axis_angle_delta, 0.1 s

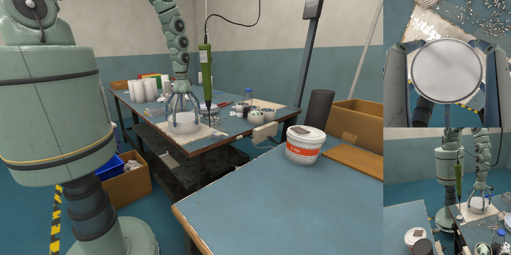R 489 69 52, 0 0 -100, -40 -91 0, 160, tips 0 -86 192, 80 -26 192, 50 69 192, -51 70 192, -82 -27 192. Camera 77 -652 363, 49 78 -40, 84 -55 -4

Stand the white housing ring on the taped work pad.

position: 0.1 0.1 -0.2; rotation: 0.00 0.00 1.00 0.5; gripper: 14.6; thumb: 0.0 0.2 0.1; index: -0.3 0.1 0.1; middle: -0.2 -0.3 0.1; ring: 0.2 -0.3 0.1; little: 0.4 0.1 0.1
